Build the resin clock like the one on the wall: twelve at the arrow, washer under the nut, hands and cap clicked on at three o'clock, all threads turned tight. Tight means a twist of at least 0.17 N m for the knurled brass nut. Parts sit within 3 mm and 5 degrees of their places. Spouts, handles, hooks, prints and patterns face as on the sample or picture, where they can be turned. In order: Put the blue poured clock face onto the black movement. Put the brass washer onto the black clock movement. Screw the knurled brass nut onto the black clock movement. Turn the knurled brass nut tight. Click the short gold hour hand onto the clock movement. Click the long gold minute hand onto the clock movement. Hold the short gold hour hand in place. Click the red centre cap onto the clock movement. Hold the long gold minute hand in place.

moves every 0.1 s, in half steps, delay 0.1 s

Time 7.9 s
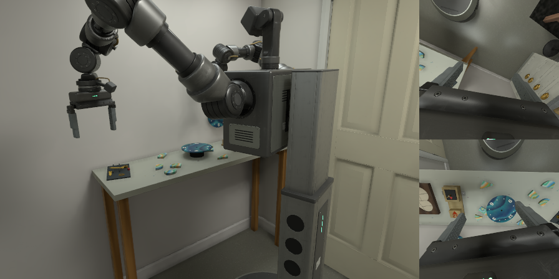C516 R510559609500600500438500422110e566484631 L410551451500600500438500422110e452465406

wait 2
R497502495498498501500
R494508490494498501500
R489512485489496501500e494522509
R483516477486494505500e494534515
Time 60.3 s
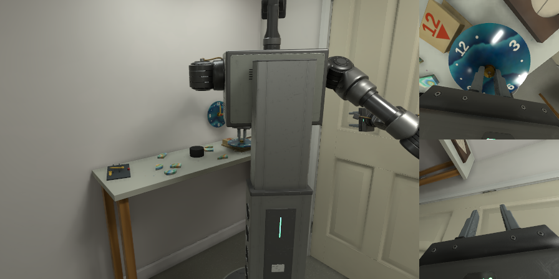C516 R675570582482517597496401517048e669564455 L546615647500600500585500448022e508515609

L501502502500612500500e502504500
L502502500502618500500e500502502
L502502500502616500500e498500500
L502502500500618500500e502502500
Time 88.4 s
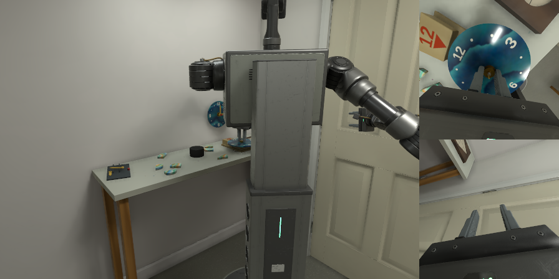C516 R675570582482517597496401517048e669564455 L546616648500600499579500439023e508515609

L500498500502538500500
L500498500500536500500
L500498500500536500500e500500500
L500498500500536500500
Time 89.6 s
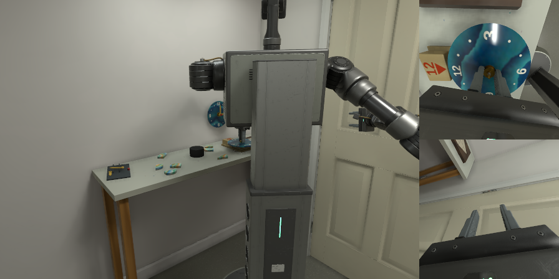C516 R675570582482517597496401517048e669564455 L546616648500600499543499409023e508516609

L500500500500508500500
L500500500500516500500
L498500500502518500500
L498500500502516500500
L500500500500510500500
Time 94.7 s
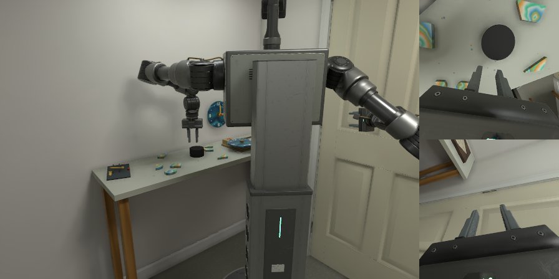C516 R675570582482517597496401517048e669564455 L471604608501600500600499498030e424508581

L392500445500442500500
L393500443500442500500
L392500445500442500500
L392500445500442502500
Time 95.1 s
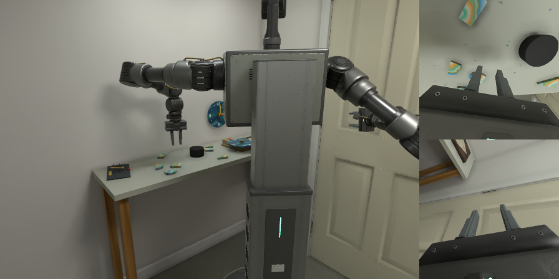C516 R675570582482517597496401517048e669564455 L449604596500600500593500537030e408510559

L390500444500440502500
L393500443498442500500
L393500443498442500500
L393500443500442500500
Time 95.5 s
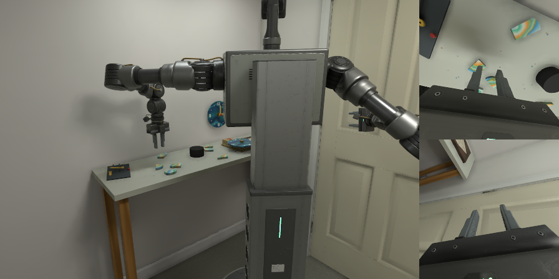C516 R675570582482517597496401517048e669564455 L427604585500600500570500571030e400511537

L392500445500442502500
L392500445500442502500
L394500445500442502500
Re500500498 L394500445500444502500e501514436
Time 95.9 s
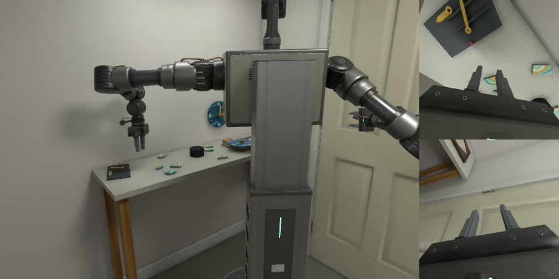C516 R675570582482517597496401517048e669564455 L406604573500600500536500593030e397513518

L392502445500442500500
L396508446500442500500
L398518446500442502500
L425542463500450502500
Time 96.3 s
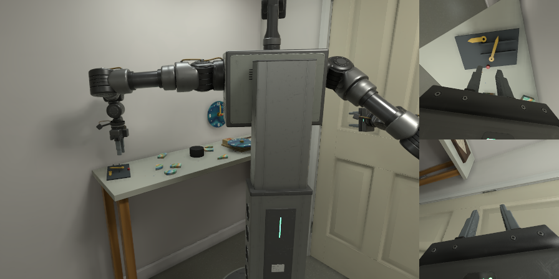C516 R675570582482517597496401517048e669564455 L384605562501600500496500600030e398515508

L452564476500460502500
L478566490500476502500
L492552498
L500530500
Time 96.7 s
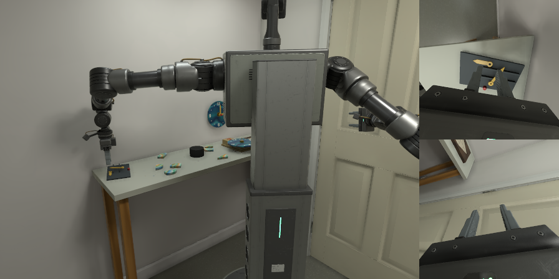C516 R675570582482517597496401517048e669564455 L373615556501600499468501595030e398515510

hold
L502500500
hold
hold
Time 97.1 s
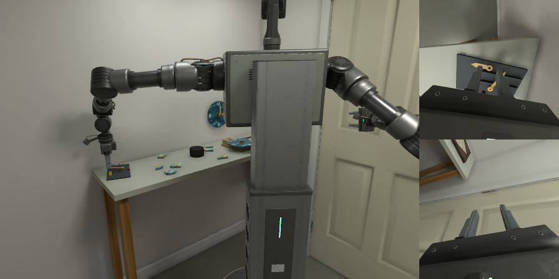C516 R675570582482517597496401517048e669564455 L373619556500600500467500594030e398516512

hold
L500500500500500500492
L500504500
L500508500
L500510502
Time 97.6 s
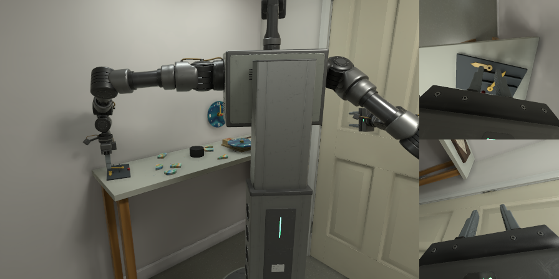C516 R675570582482517597496401517048e669564455 L373620556500600500467500594022e397516512

L501510502
L501510502
L500510500
L500510500
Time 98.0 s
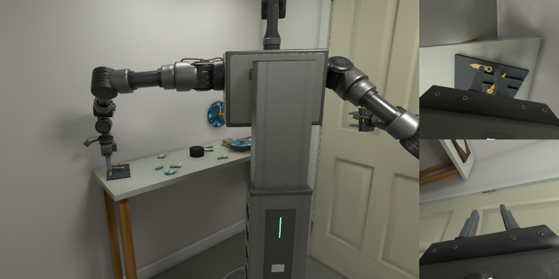C516 R675570582482517597496401517048e669564455 L373622556500600500467501594022e397516513

L500510500
L500512500
L500512500
L500510500
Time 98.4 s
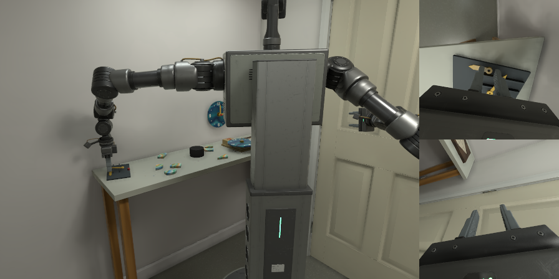C516 R675570582482517597496401517048e669564455 L373624556500600500467500594022e397516516

L500508500
L500506500
L500504500
hold
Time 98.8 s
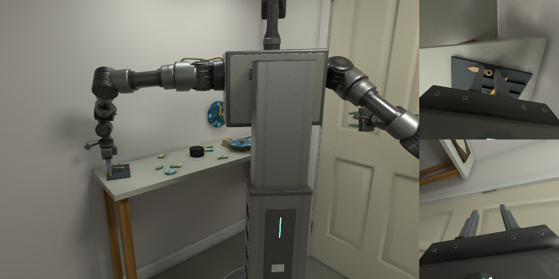C516 R675570582482517597496401517048e669564455 L373626556500600500467501594022e397516516

hold
L500490500
L500476500
L500466500
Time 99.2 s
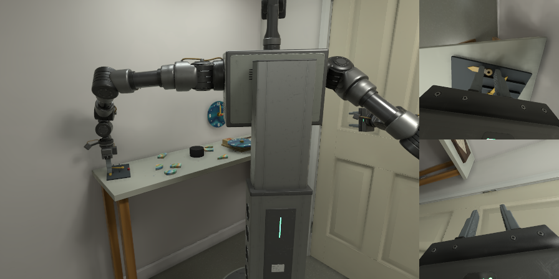C516 R675570582482517597496401517048e669564455 L373624556500600500467500594022e397516515

L502468500
L500480500
L500492500
hold
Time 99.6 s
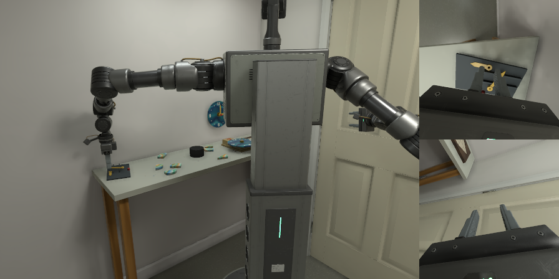C516 R675570582482517597496401517048e669564455 L373619556500600500467500594022e397515512

hold
hold
L502502500
L502506500
L500508500
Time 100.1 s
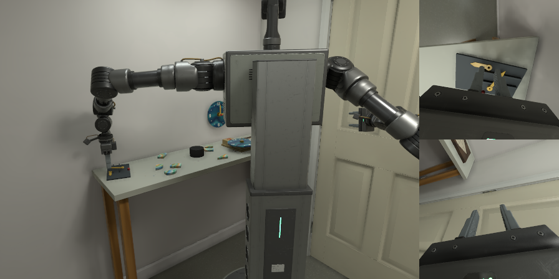C516 R675570582482517597496401517048e669564455 L373619556500600500467500594022e397515512

L500510500
L500512500
L500512498
L500510500
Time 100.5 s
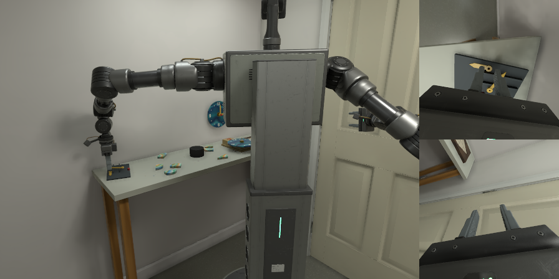C516 R675570582482517597496401517048e669564455 L373622556500600500467500594022e397515514

L500510500
L500510500
L500510500
L500510500
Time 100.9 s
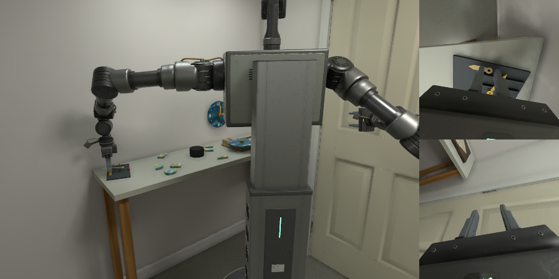C516 R675570582482517597496401517048e669564455 L373624556500600500467500594022e397516515

L500510500
L500508500
L500506500
hold
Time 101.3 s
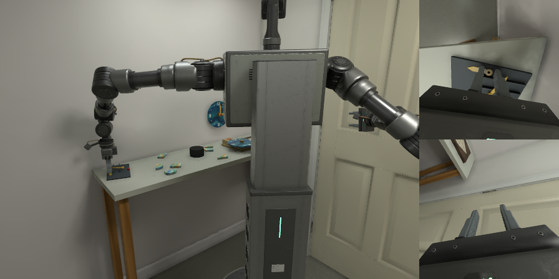C516 R675570582482517597496401517048e669564455 L373626556500600500467500594022e397516516

hold
hold
L500490500
L500476500
L500468500
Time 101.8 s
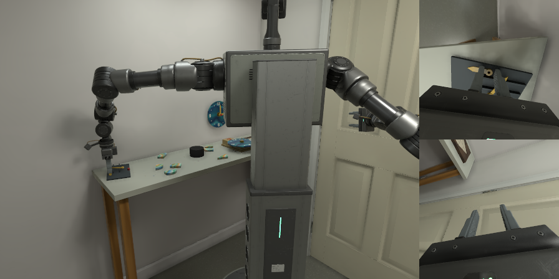C516 R675570582482517597496401517048e669564455 L373625556500600499467501594022e397516516

L502468500
L500478498
hold
hold
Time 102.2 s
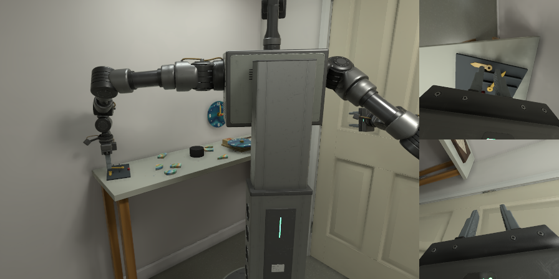C516 R675570582482517597496401517048e669564455 L373619556500600500467500594022e397515512

hold
L500502500
L502506500
L502508500
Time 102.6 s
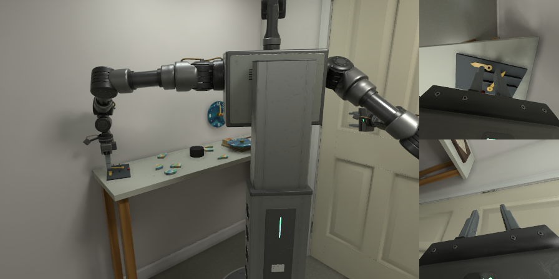C516 R675570582482517597496401517048e669564455 L373620556500600500467500594022e397515512

L500510500
L500510500
L500512500
L500510502
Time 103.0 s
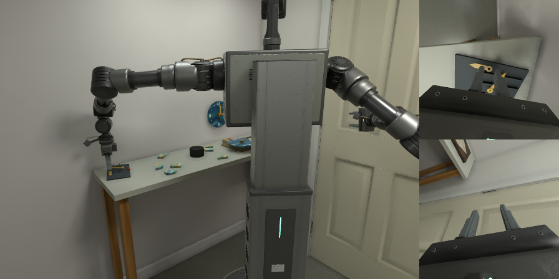C516 R675570582482517597496401517048e669564455 L373621556500600500467501594022e397515513

L500510500
L500510500
L500512500
L500510500
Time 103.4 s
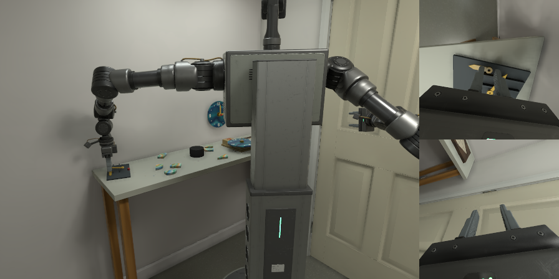C516 R675570582482517597496401517048e669564455 L373624556500600500467500594022e397516515

L500510500
L500508500
L500506500
L500504500
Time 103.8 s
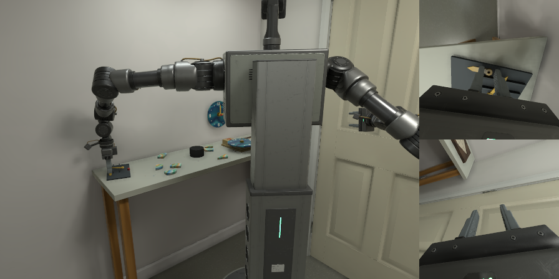C516 R675570582482517597496401517048e669564455 L373626556500600500467501594022e397516517

hold
L500500500
hold
hold
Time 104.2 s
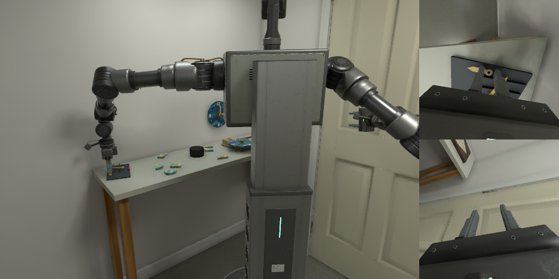C516 R675570582482517597496401517048e669564455 L373626556500600499467501594022e397516517

hold
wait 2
L500488500
L500476500
L500468500502500500500
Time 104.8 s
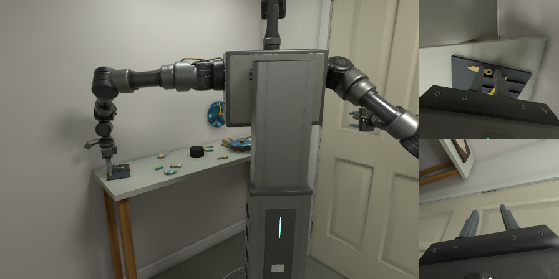C516 R675570582482517597496401517048e669564455 L373624556500600500467500594022e397516515

L500470500
L500480498
hold
hold
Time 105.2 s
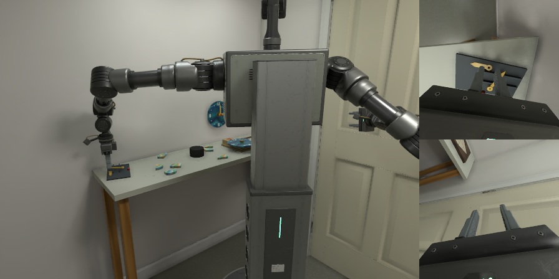C516 R675570582482517597496401517048e669564455 L373619556500600501467499594022e397515512

hold
L500502500
L500506500
L500508500
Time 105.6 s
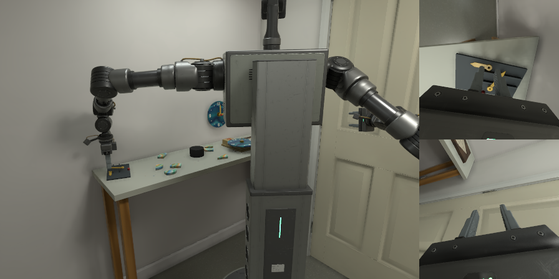C516 R675570582482517597496401517048e669564455 L373620556500600500467500594022e397515512

L500510500
L500510502
L500510502
L500510500
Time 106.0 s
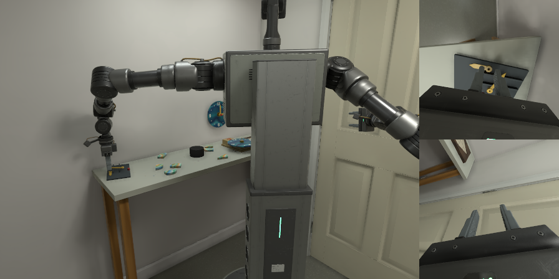C516 R675570582482517597496401517048e669564455 L373622557500600500467500594022e397515514

L500512498
L500512500
L500510500
L500510500
